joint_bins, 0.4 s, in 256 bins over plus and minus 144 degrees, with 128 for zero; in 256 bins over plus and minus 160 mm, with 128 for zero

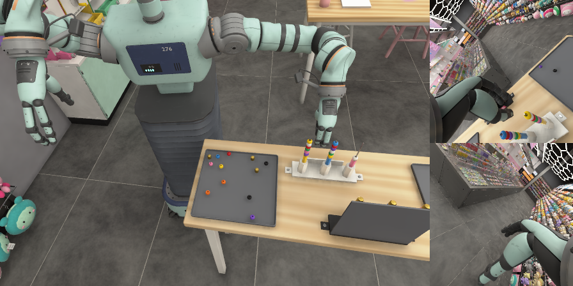R joints 138 56 -89 88 -112 99 -149, 527 -84 1251, 0 0 -100, 100 0 0, 81, tips 13 -10 103, 18 89 104, 3 90 105. L joints -11 77 40 118 107 -92 40, 399 464 1010, 0 0 -100, -100 8 0, 18, tips 13 -24 105, 20 -54 105, 5 -54 105. Torso joints 216. Base. Camera 866 248 1592, -62 -9 -78, -3 100 -9

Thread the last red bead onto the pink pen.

128 128 128 128 128 128 128 255 128 128 128 128 128 128 128 128 128 131 127 123 133 132 130 119 56 128 128 128 128 128 128 128 128 128 128 128 128 128
